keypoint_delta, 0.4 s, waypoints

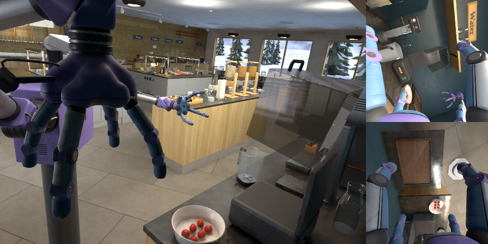R -133 196 363, 0 100 0, 2 0 100, 195, tips 0 -110 179, 109 0 179, 0 109 179, -109 0 179. L 113 341 1439, 71 -14 -69, 26 -86 44, 193, tips 0 107 179, 146 0 157, 0 -106 179, -146 0 157. Camera 700, 2 29 96, 100 -8 0

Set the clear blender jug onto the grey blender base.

R500500500 L512559430524533639566427509t500500500i500500500m500500501r500500500
